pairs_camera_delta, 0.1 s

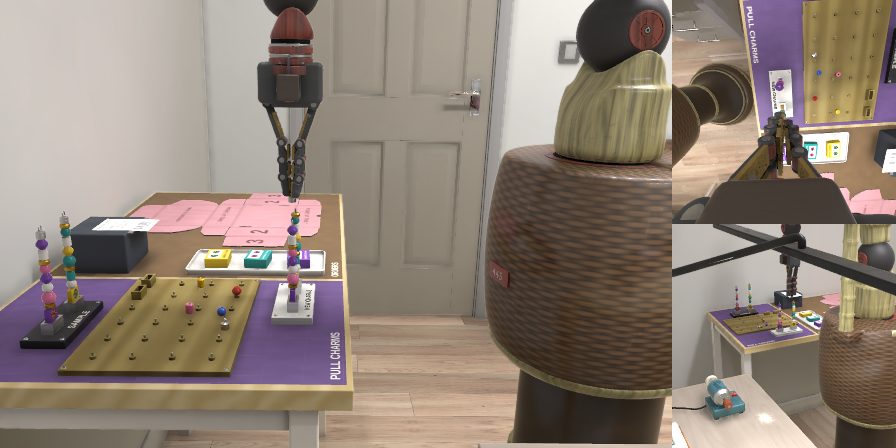R -67 -61 891, -1 96 28, -100 -2 2, 0. Base. Camera 368, 1 -96 -27

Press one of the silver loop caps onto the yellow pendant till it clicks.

position x=+7 y=+0 z=+5 rotation rx=+0.1 ry=-1.3 rz=-0.7 grip=-1 | base forward=+0 left=+0 turn_left=+0.0
